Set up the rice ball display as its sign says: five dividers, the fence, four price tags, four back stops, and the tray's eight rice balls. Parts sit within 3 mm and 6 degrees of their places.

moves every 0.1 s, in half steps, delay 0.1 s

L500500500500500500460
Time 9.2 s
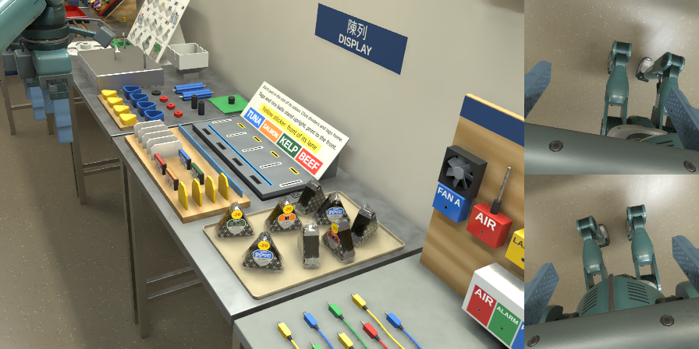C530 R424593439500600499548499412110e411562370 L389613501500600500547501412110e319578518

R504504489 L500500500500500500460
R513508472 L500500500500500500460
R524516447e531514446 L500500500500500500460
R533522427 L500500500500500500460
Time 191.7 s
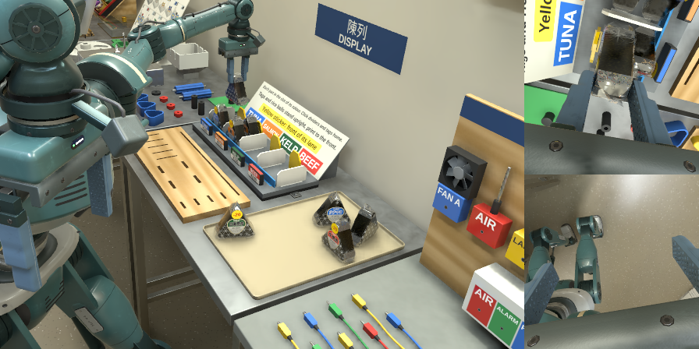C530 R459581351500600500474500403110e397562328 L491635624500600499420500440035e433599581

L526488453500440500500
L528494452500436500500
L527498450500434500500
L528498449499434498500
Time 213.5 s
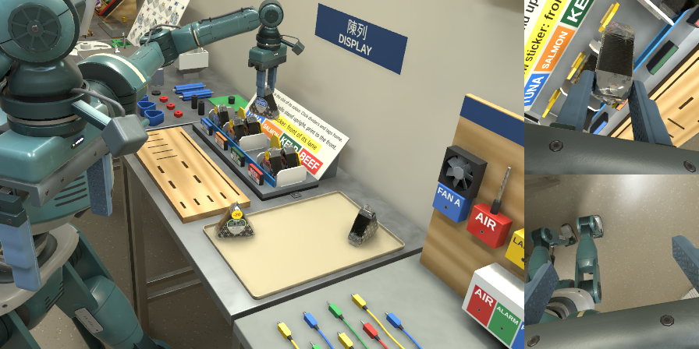C530 R459581351500600500474500403110e396561329 L508630593500600499435499424035e438602581

L440508610501532502500
L439510606503532500500
L447518597502530499500
L455524585502526499500
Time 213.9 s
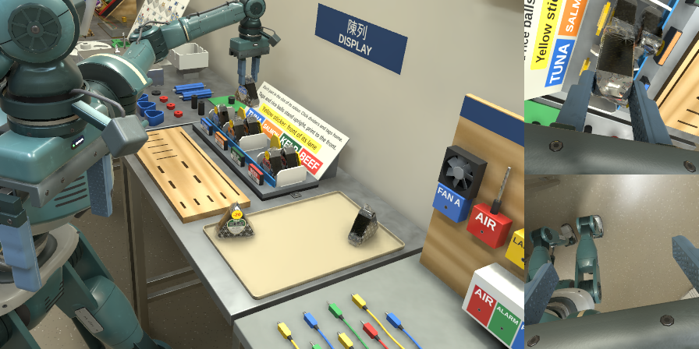C530 R459581351500600500474500403110e396561329 L495633616501600499419500441035e433599581

L468532559501518502500
L482538532501510502500
L494538512
L500530503
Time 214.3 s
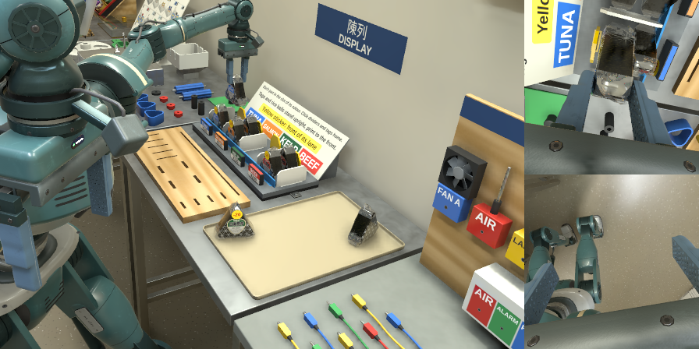C530 R459581351500600500474500403110e396561329 L490640627500600499413500451035e432600581

L502516499
L502506499
hold
hold
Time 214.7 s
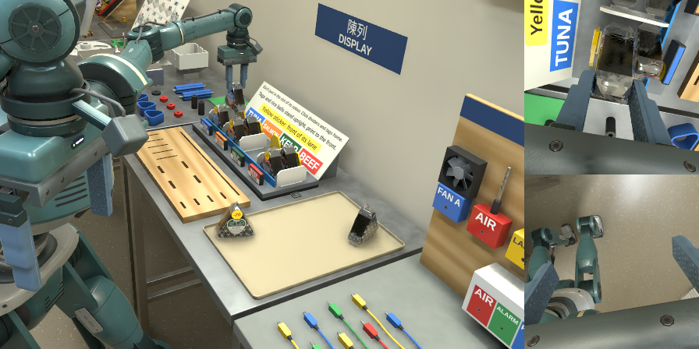C530 R459581351500600500474500403110e396561329 L490643627500600499413500451035e432600581

L500508500
L500520500
L500536500500502500500
L500546500
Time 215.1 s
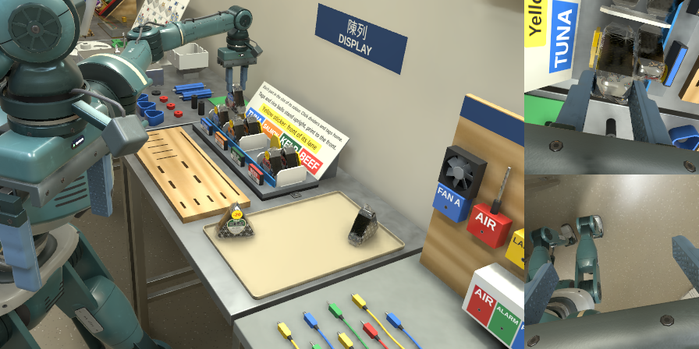C530 R459581351500600500474500403110e396561329 L490646627500600499413500451035e431600581

L500548500
L500544500
L499534498
L499526498
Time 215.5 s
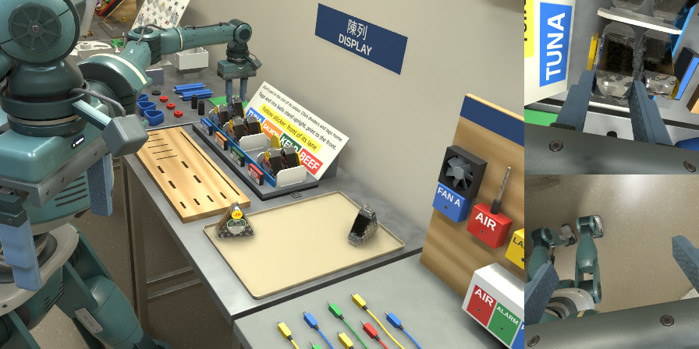C530 R459581351500600500474500403110e396561329 L490656627500600499413500451035e431601581

L497516500
L500510500
L500504500
hold
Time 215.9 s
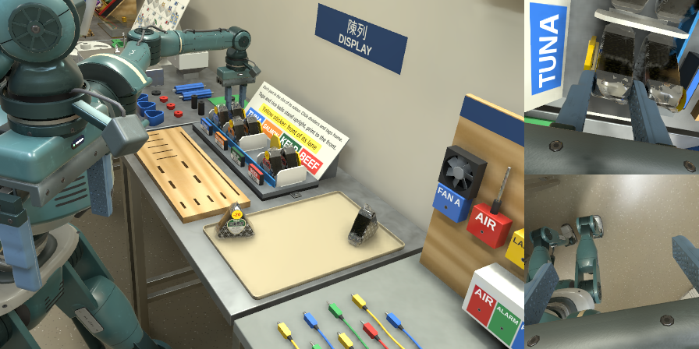C530 R459581351500600500474500403110e396561329 L490660627500600499413500451035e431602581

hold
L499496498
L499494498
L499498498500498500500
L500504500
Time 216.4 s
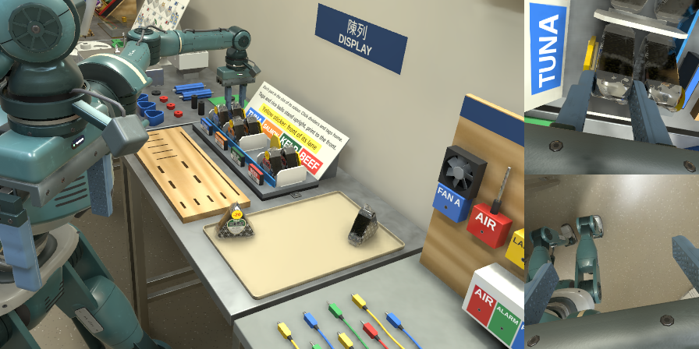C530 R459581351500600500474500403110e396561329 L490659627500600499413500451035e430602581

hold
L500502500
hold
hold
L500502500500500500503
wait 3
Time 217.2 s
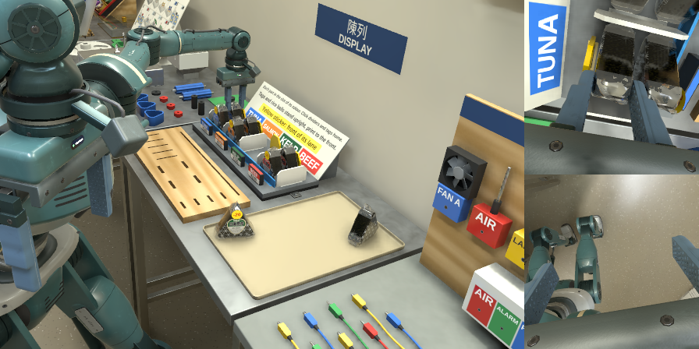C530 R459581351500600500474500403110e396561329 L490660627501600499413500451035e430602581

hold
hold
L500492500
L501478502
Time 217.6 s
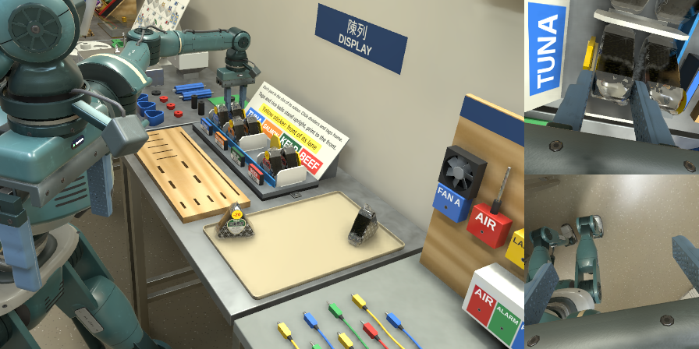C530 R459581351500600500474500403110e396561329 L490659627501600499413500451038e430602581

L502464499
L503456497500502500500
L511458481500506500500
L529468453500512500500
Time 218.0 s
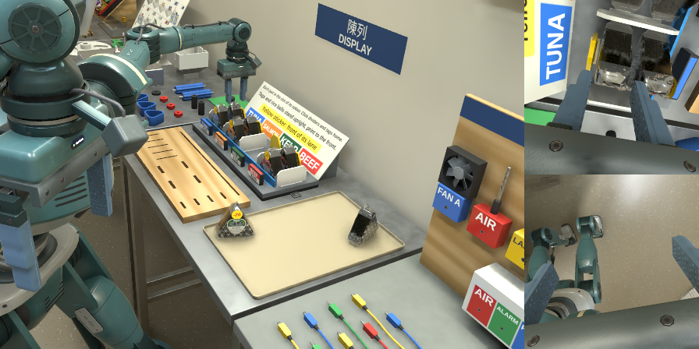C530 R459581351500600500474500403110e396561329 L490651625501600499412500452038e430600581

L548480425500520500500
L560488405500526500500
L565494396500528500512e518508501
L567498395498528501500e530510499
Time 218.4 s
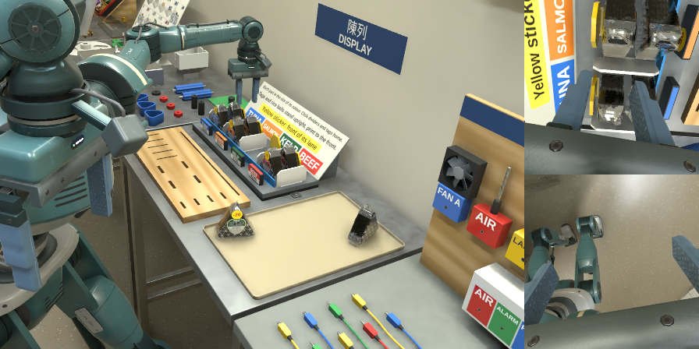C530 R459581351500600500474500403110e396561329 L502648607500600500405500468039e432601581

L568500393498528501500e543508499
L567502392498528501500
L567502392500530500500
L567504395500530500500
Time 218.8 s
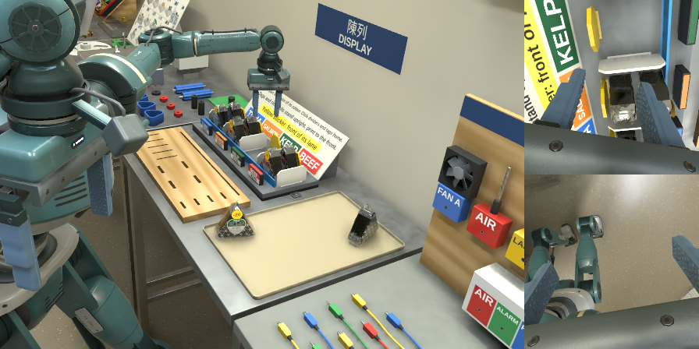C530 R459581351500600500474500403110e396561329 L516648584500600500401500489050e442602580

L567504395499528498500
L567504395499528498500
L568506393500528500500
L567506392500528500500
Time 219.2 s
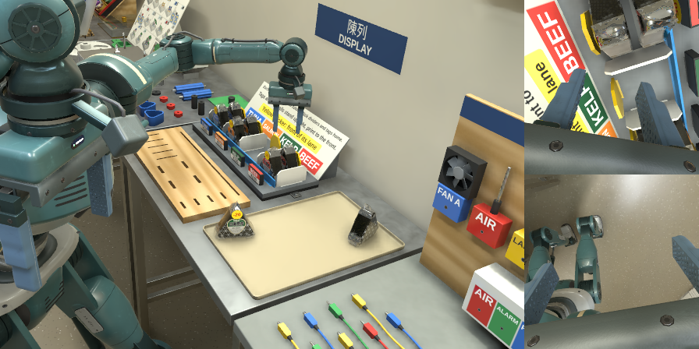C530 R459581351500600500474500403110e396561329 L530649562500600500401500510050e458604576

L567508395500528500500
L567508395499530498500
L567508395497530500500e587504448
L567508395500528500500
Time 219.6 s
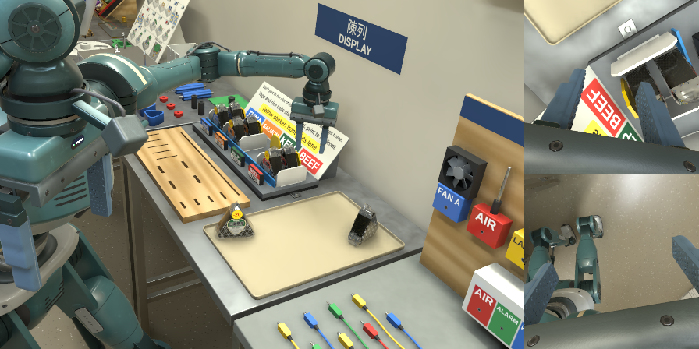C530 R459581351500600500474500403110e396561329 L544650539499600500405500531050e476606567

L567508395500528500500
L565510393500528500500
L567512395499528498500
L567512395499528498500
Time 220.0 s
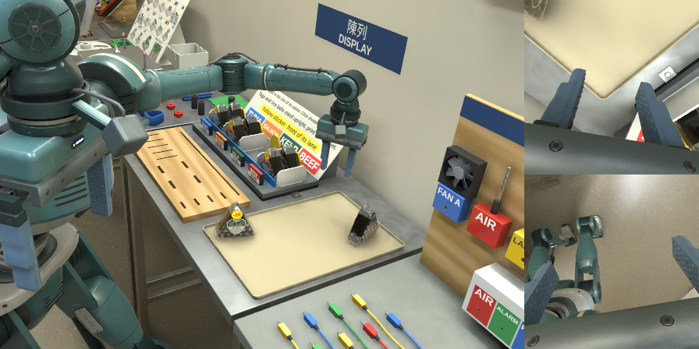C530 R459581351500600500474500403110e396561329 L559652516499600500414499550050e493607550

L560512403499526498500
L553512416502522499500
L541512439502516499500
L526510459499512498500
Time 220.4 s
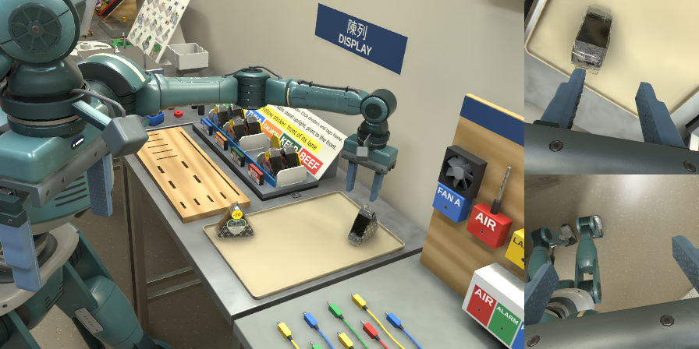C530 R459581351500600500474500403110e396561329 L570655498499600500423499564050e503608531

L515508477499506498500
hold
hold
hold
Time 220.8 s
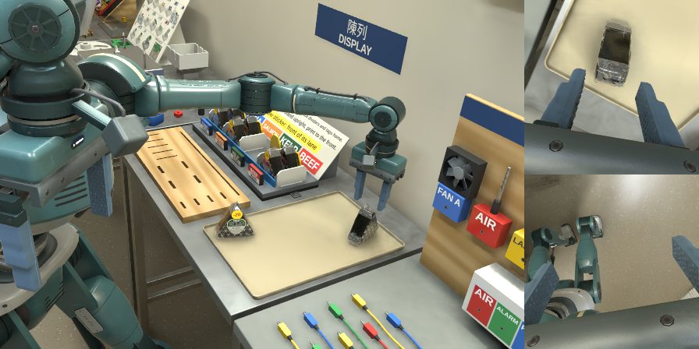C530 R459581351500600500474500403110e396561329 L572656495499600500425500566050e504608527

hold
L500512500500502500497
L500522500500504500500
L500530500e498508501
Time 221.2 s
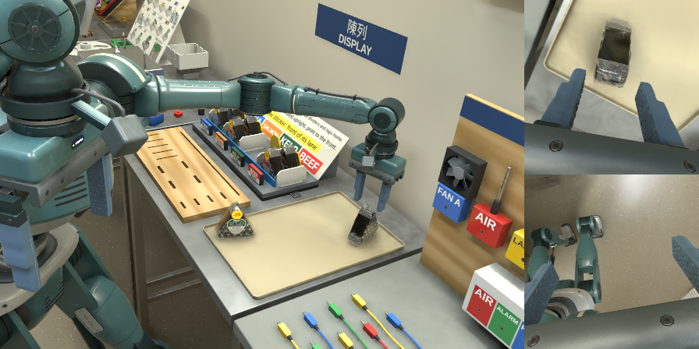C530 R459581351500600500474500403110e396561329 L572658495500600500426500567047e504609528

L500530500500502500497e498508501
L500524500e500508500
L501516502e500504500
hold
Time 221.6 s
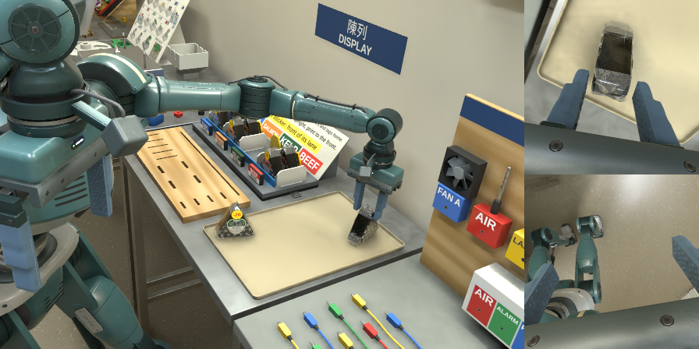C530 R459581351500600500474500403110e396561329 L572664495499600500426500567044e504611528

hold
L499500498
L499500498500500500497
L500500500
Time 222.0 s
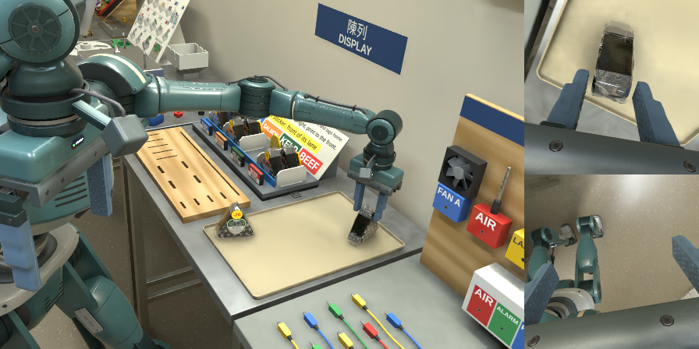C530 R459581351500600500474500403110e396561329 L572663495500600500426500567041e504611528

L501500502500500500497
hold
L500500500500500500497
hold
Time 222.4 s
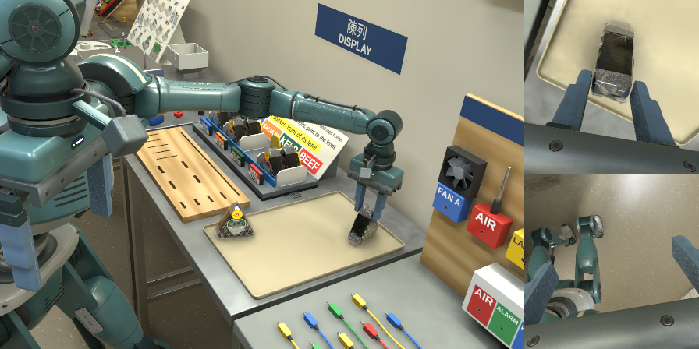C530 R459581351500600500474500403110e396561329 L572663495500600500426500567035e504611528

L500500500500500500497
L500500500
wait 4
L498482501
L495460507500496500500
L483438527500488500500
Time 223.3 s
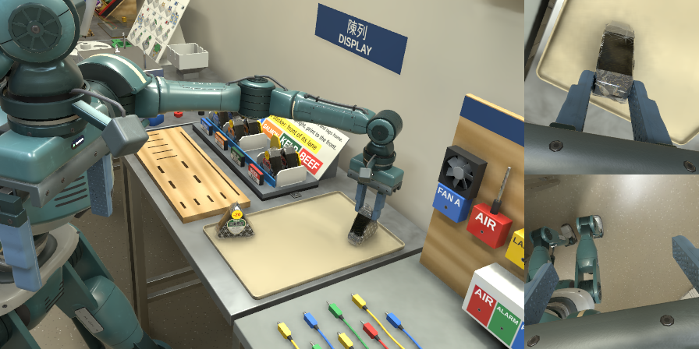C530 R459581351500600500474500403110e396561329 L571661496499600500426500567035e504609529

L468426549500480500500
L453428572500470500500
L443438585500464500500
L439450593500462500500
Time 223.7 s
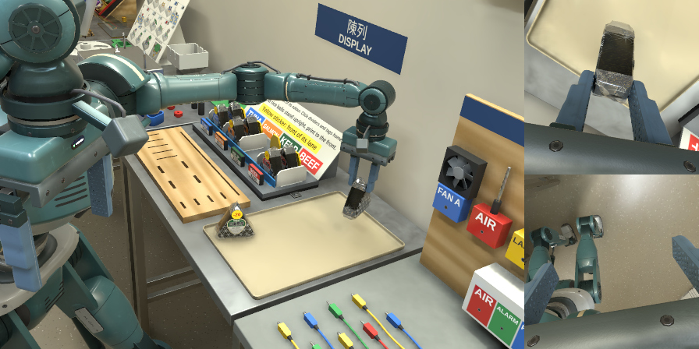C530 R459581351500600500474500403110e396561329 L564647507500600500415500553035e497605544

L436456596500460500500
L434464597498458501500
L434468600498458501500
L434474600501458502500e423490564
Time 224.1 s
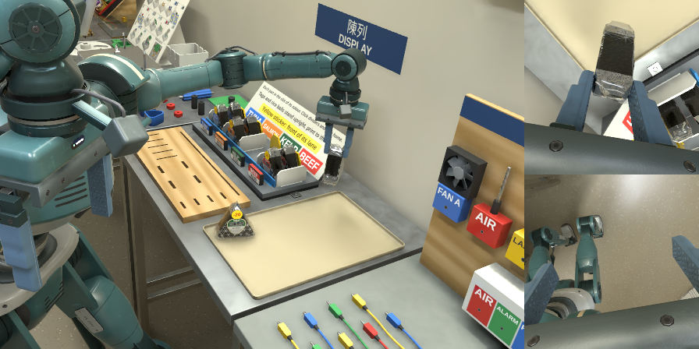C530 R459581351500600500474500403110e396561329 L550638528500600499404501526035e483604561

L434476600501458502500
L432480601500458500500
L432484601498458501500
L434492602500458503500
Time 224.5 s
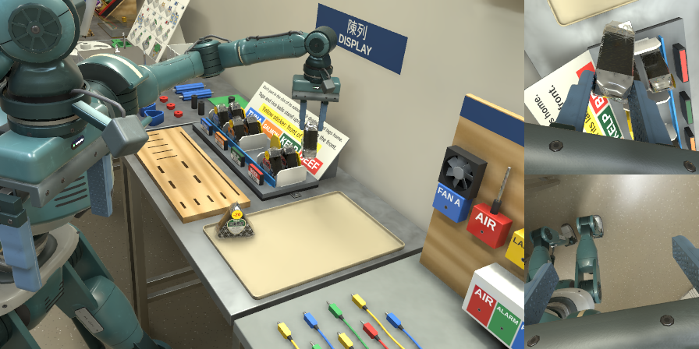C530 R459581351500600500474500403110e396561329 L536634549501600500400501495035e466603573

L434496602501458502500
L434504600500458500500
L436514593500460500500
L449528577500468500500
